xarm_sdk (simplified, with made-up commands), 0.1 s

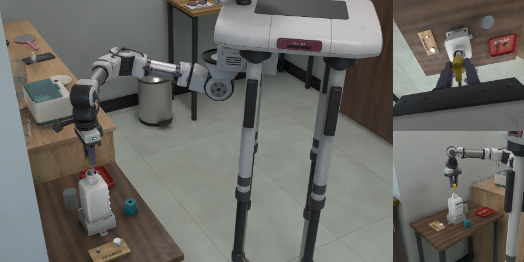R 588 421 269, 1 0 -100, 64 -77 1, 27. Base. Camera 26 1685 1204, 15 -84 -53, -98 -18 1
arm.set_servo_cartesian([587.5, 421.4, 269.3, 179.7, -0.1, 40.0])
arm.set_gripper_position(205)
base.move(0.0, 0.0, 0.0)

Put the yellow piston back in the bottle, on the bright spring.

arm.set_servo_cartesian([588.5, 421.6, 259.3, 179.7, -0.1, 40.0])
arm.set_gripper_position(175)
base.move(-0.2, 0.1, 0.0)
